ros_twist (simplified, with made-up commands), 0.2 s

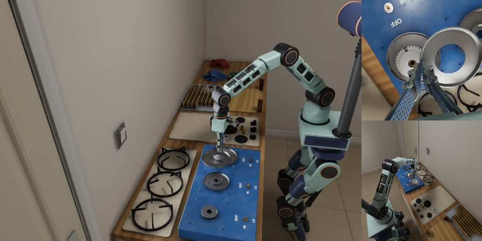R 500 334 997, 0 0 -100, 13 99 0, 4. Base. Camera 341 1534 1886, 24 -82 -51, -97 -25 -5

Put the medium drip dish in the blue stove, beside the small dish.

twist: {linear: {x: -0.064, y: 0.143, z: -0.018}, angular: {x: 0.02, y: -0.03, z: 0.43}}
gripper: {position: 0.000}
cmd_vel: {linear: {x: 0.000, y: 0.000}, angular: {z: 0.00}}
